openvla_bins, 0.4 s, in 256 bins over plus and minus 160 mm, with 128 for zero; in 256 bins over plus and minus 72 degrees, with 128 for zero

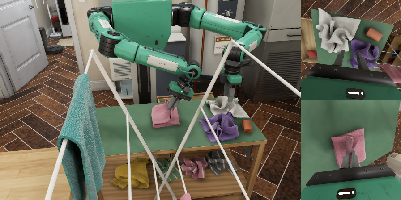R 96 36 1129, -42 80 43, -90 -32 -28, 7. L 353 -18 1090, 4 85 53, 8 52 -85, 41. Base. Camera 1531, -4 -85 -53

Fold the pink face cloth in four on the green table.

138 138 136 128 127 130 10 128 128 128 128 128 128 95 128 128 128
